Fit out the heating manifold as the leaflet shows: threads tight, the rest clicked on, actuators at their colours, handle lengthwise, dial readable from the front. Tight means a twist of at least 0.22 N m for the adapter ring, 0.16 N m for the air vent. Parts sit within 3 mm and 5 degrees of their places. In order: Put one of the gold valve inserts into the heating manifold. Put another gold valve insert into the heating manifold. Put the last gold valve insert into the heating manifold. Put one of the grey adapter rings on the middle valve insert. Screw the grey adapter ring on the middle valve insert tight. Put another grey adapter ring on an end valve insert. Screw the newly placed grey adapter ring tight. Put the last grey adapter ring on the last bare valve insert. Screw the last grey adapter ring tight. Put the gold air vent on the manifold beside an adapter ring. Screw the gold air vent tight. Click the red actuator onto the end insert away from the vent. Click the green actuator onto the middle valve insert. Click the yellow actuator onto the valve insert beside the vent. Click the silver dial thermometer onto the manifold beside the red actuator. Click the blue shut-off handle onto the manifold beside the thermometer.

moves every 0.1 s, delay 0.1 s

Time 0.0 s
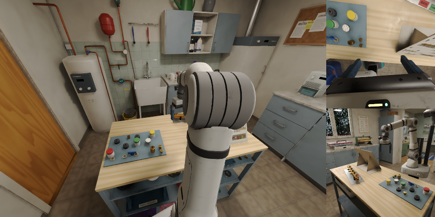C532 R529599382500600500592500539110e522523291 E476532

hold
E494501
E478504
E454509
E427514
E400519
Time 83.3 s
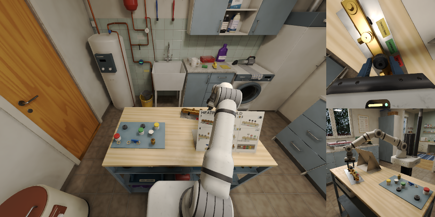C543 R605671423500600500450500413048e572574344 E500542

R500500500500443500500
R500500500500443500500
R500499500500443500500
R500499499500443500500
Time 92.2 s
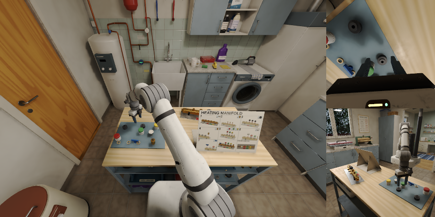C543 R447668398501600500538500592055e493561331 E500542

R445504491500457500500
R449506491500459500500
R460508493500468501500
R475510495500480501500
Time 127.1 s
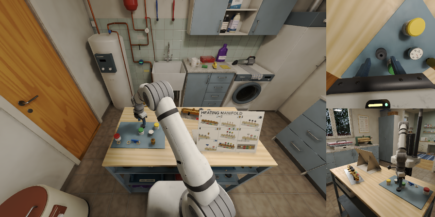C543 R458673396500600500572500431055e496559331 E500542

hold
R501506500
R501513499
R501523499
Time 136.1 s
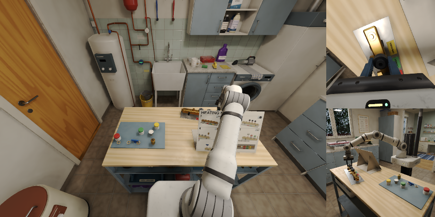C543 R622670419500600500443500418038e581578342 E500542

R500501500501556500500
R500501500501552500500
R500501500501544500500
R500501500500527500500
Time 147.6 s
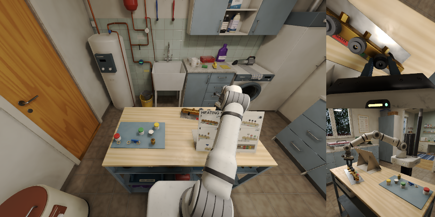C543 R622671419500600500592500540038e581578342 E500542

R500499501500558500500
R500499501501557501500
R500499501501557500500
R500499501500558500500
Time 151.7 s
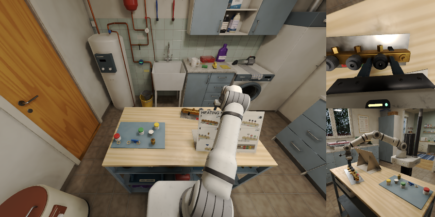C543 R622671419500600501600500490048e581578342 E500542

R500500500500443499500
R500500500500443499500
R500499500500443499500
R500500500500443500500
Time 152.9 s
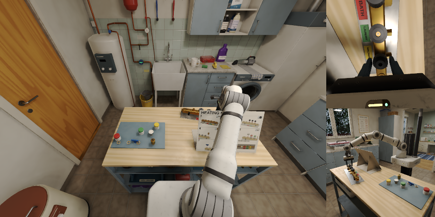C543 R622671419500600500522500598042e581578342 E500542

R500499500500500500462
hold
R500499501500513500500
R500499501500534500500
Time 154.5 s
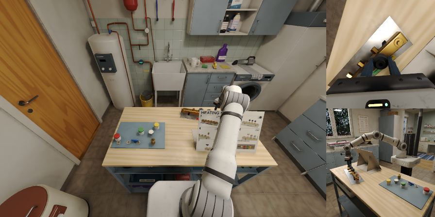C543 R622671419500600500549500413037e581578342 E500542

R500499501501557501500
R500499501501557501500
R500499501501558500500
R500499501501558500500
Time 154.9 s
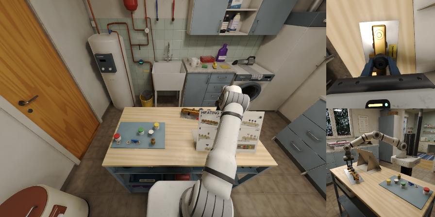C543 R622671419500600500469500405037e581578342 E500542

R500499501501557500500
R500499501501557500500
R500499501501557500500
R500499501501557500500
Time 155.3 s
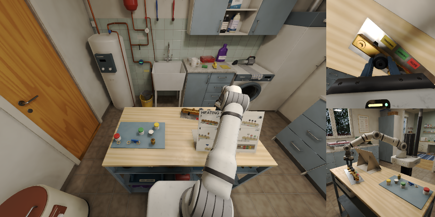C543 R622671419500600499409500459037e581578343 E500542

R500499501501545500500
R500499501501523500500
R500499501501508500500
hold
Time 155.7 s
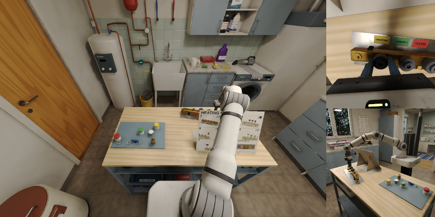C543 R622671419500600500400500507037e581578343 E500542

hold
R500499500501502500512
hold
hold
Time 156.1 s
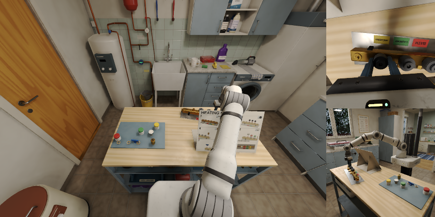C543 R622671419500600500400500508040e581578342 E500542

R500500500500501500500
hold
hold
R500496499
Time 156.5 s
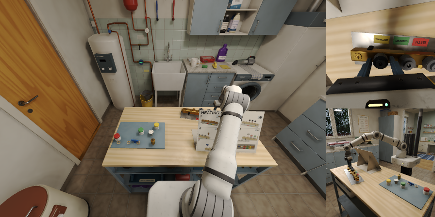C543 R622671419500600500400500509049e581578342 E500542

R500489499
R498478499
R495465499500499500500
R483463496500497500500
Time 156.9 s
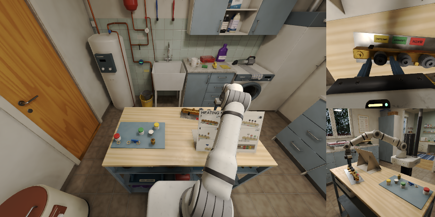C543 R621665419500600500400500509049e580576341 E500542

R466472493500494500500
R453486490500492500500
R447497488500491500500
R446503487500490500500
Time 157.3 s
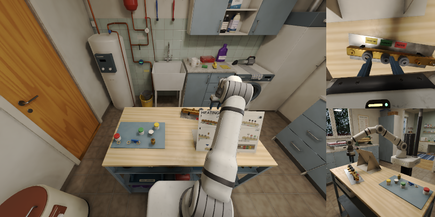C543 R607655416500600501400500500049e573563337 E500542

R445504488499490500500
R445504487499490501500
R445504486500490501500
R446504484500490500500
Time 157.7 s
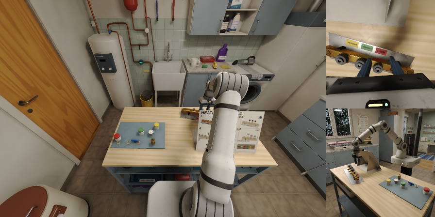C543 R583657411500600500401500485049e561552334 E500542

R447504483500490500500
R447505482500490501500
R448505480500490501500
R448504478499490500500
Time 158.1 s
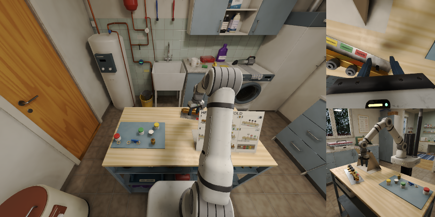C543 R560659404500600501404500470049e550545330 E500542

R448504477499490500500
R449504476500490500500
R451504474500490501500
R451504473500490501500
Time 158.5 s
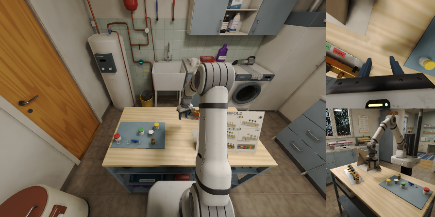C543 R539661394501600500410501457049e539540325 E500542

R452505472500490500500
R452505470500490500500
R453504469499490501500
R454504468499490501500
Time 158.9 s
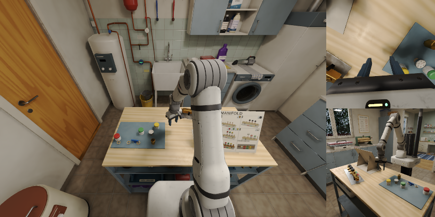C543 R518663382501600501417501444049e529536320 E500542

R455504467500490500500
R455505466500490500500
R456504465500490501500
R458505467499491501500
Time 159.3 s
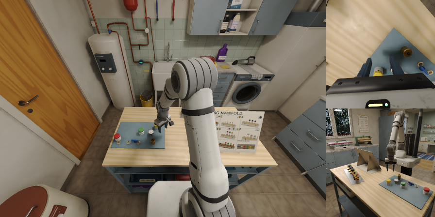C543 R499665369501600501427501432049e520534314 E500542

R460506469499492500500
R468508476500493500500
R481510485500495501500
R492509493
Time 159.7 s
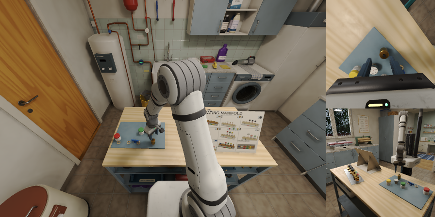C543 R484668357501600501435501424049e511533309 E500542

hold
hold
R500499500
hold
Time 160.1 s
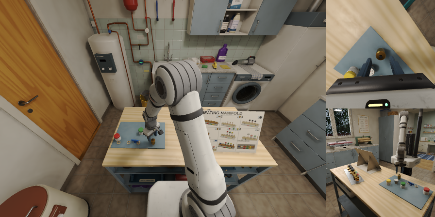C543 R482669356500600500435500424049e509534310 E500542

R500503500
R501508499
R501516499
R501524500
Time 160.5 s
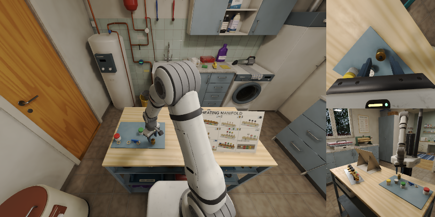C543 R483672356500600500435500424049e509535311 E500542

R500525500
R500519500
R500511499
hold
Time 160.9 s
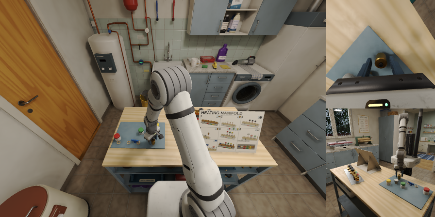C543 R483681356500600500435500424049e506540316 E500542

hold
R500500500
R500500500500500500460
R500500500500500500460
R500500500500500500460
R500500500500500500460
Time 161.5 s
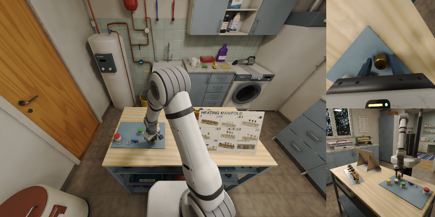C543 R483681356500600500435500424045e505541317 E500542

R500500500500500500464
hold
hold
hold
R501493501500499500500
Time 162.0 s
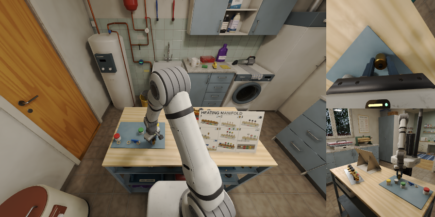C543 R483681356500600500435500424031e505541317 E500542

R503487503500497500500
R513483513500487500500
R524483525500475500500
R532486535500467500500
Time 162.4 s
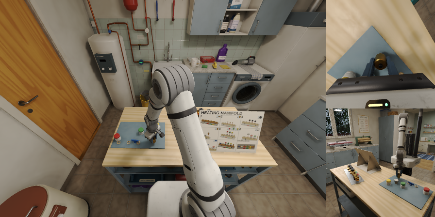C543 R485677358500600500442500419031e508538316 E500542

R536488539500463499500
R537490540501461499500
R538491540501460499500
R538491540500460500500
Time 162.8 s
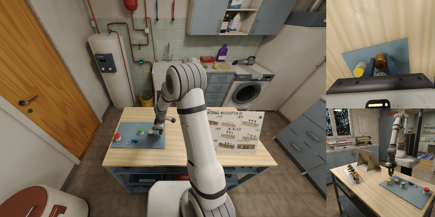C543 R499672374500600500490500401031e518539320 E500542

R538491540500460500500
R538491539500460499500
R539491537501459499500
R541490535501458500500
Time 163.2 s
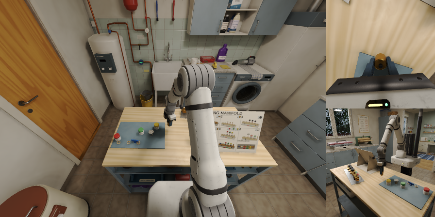C543 R516669390500600500546500411031e526542327 E500542

R543490533500458500500
R545490531500458499500
R546491529500457499500
R548490526501456499500
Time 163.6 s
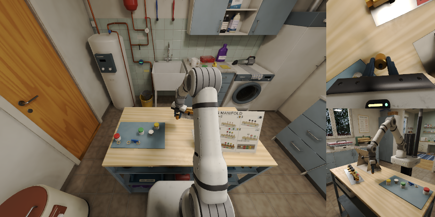C543 R534665404500600500589500454031e536547332 E500542

R550490522501456500500
R551490519500456500500
R552490516500456499500
R553490513501457499500
